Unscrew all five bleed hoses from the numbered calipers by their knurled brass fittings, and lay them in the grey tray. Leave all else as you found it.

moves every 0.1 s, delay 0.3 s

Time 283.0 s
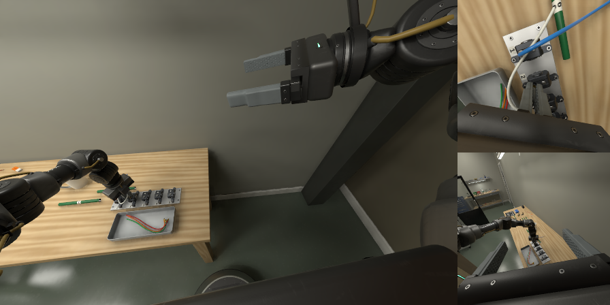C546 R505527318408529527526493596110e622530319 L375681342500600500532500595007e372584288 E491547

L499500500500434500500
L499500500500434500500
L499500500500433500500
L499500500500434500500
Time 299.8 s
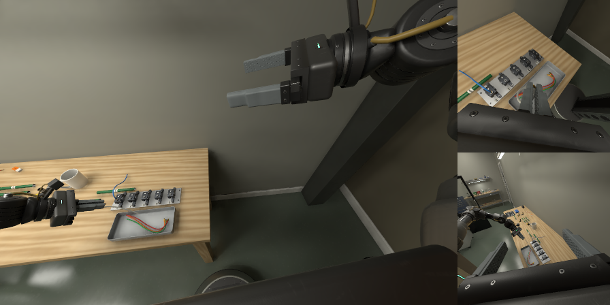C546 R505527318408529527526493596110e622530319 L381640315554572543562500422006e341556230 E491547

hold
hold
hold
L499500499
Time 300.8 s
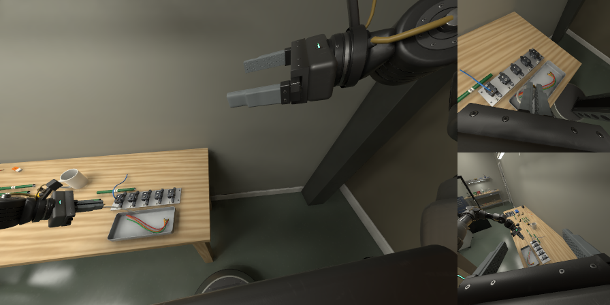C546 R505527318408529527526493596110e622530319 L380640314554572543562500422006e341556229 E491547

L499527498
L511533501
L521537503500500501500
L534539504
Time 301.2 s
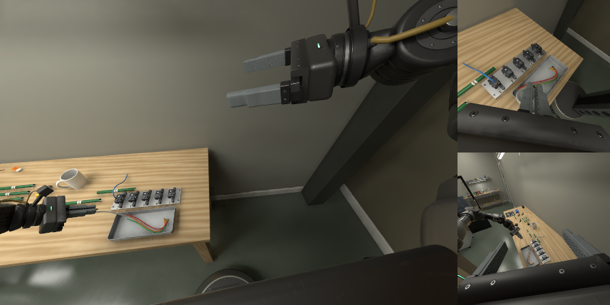C546 R505527318408529527526493596110e622530319 L373644311554572543562500422006e341557228 E491547

L545539505500500501500
L558539506
L565538508499500501500
L569539508
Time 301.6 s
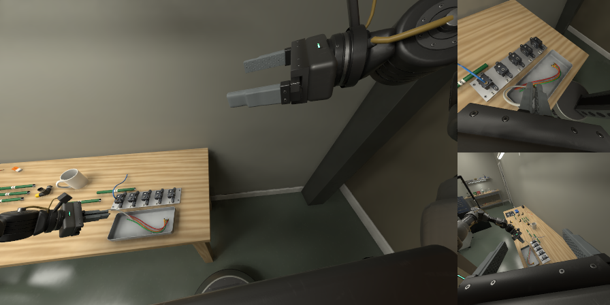C546 R505527318408529527526493596110e622530319 L380658312554573543562500421006e342562235 E491547

L567538509
L558536507e522535537
L548533505500499501500e522531532
L534528503
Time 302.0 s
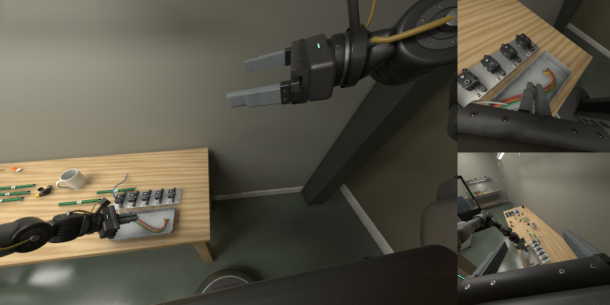C546 R505527318408529527526493596110e622530319 L403673315553574542562500421006e347572250 E491547

L523521502
L512512502
L505506501
hold
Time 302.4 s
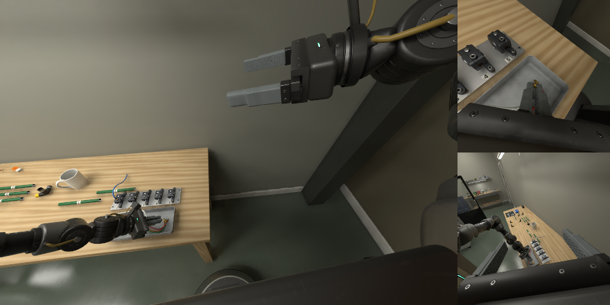C546 R505526318408529527526493596110e622530318 L422685317553574542562500422006e355585262 E491547

hold
hold
hold
L500500500500498500500
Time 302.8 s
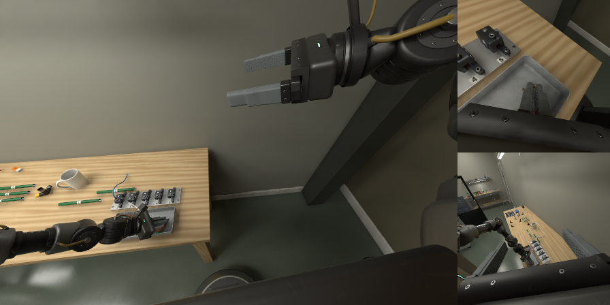C546 R505526318408529527526493596110e622530319 L425689317552574542562500422006e357588264 E491547

L500500499500494500500
L501500497500489500500
L501499496500483500500
L501499495500479500500
L501499495500477500500
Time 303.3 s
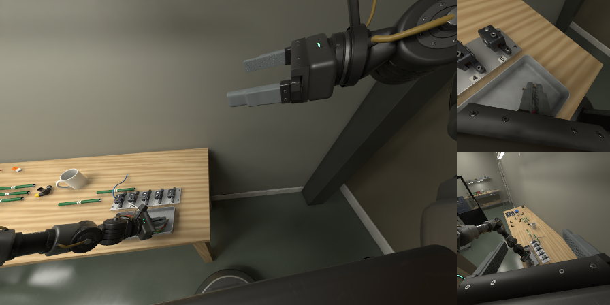C546 R505526318408529527526493596110e622530318 L425689317550574544566500425006e357588263 E491547

L501499495500477500500
L502499496500479500500
L502499497500484500500
L501500498500490500500
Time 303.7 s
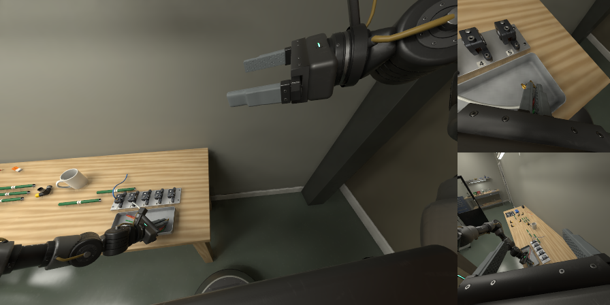C546 R505526318408529527526493596110e622530319 L426688316537574556583500445006e357592259 E491547

L500500499500495500500
hold
hold
hold
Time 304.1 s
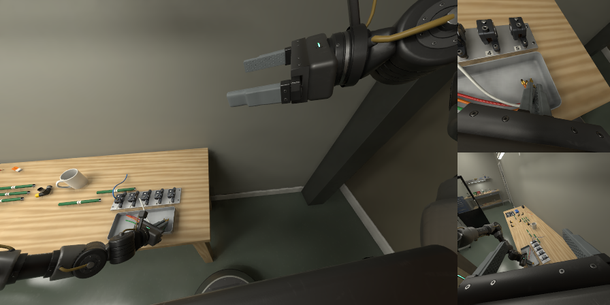C546 R505526318408529527526493596110e622530319 L426688314525575562593500462006e358597257 E491547

L500498499
L499494499
L498483499500503500500e492485500
L496471499500508500500e486474498
L491458500501516500500e478458494
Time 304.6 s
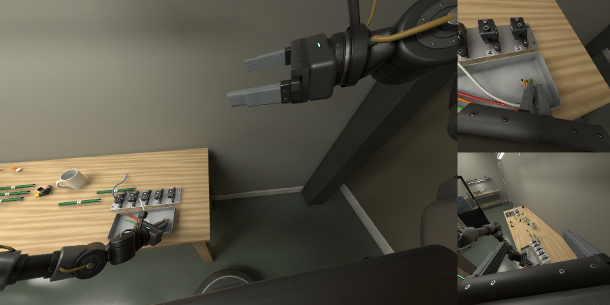C546 R505526318408529527526493596110e622530319 L426688314525574562593500463006e359597256 E491547

L487451498500524500500
L482445497500532500500
L480444495499538500500
L478445495499539500500
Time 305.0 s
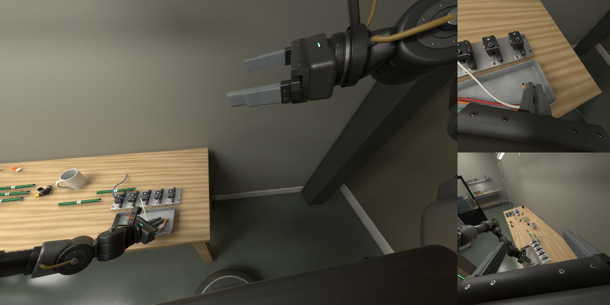C546 R505526318408529527526493596110e622530319 L424676314533574559587501451006e354589255 E491547

L479446495499538500500
L483451496499531500500
L487459497499524500500
L492472499499515500500
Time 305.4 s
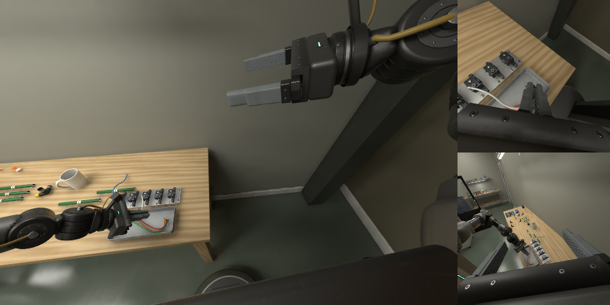C546 R505526318408529527526493596110e622530319 L417655312555574538556501417006e346568249 E491547

L496485499499508500500
L499494500e501493503
L500498500500501500500
hold
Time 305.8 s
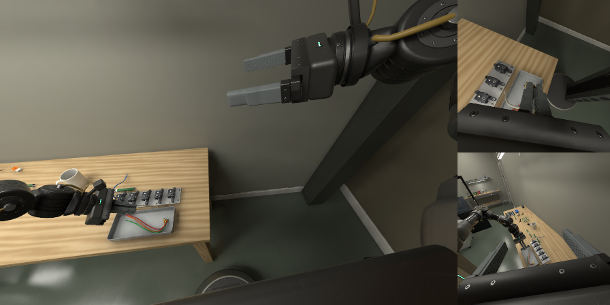C546 R505526318408529527526493596110e622530319 L412642311564575520530500405006e344558247 E491547

hold
hold
hold
hold
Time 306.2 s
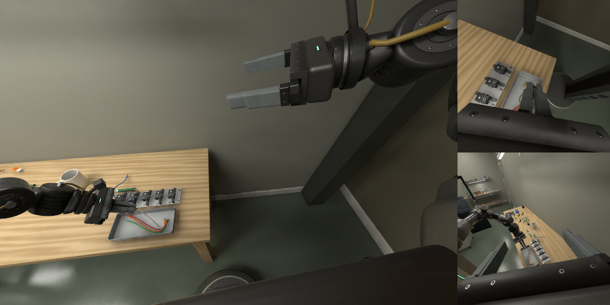C546 R505527318408529527526493596110e622531319 L412642311564575519529500404006e344558248 E491547

hold
hold
hold
hold
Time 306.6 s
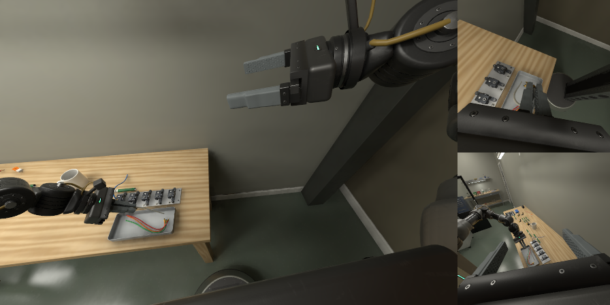C546 R505527318408529527526493596110e622531319 L412642311564575519529500404006e344558248 E491547

hold
hold
hold
hold
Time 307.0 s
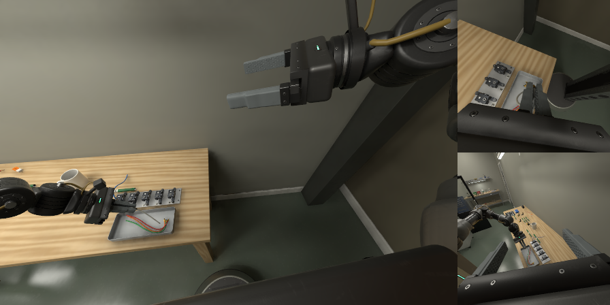C546 R505527318408529527526493596110e622531319 L412642311564575519529500404006e344558248 E491547

hold
hold
hold
hold
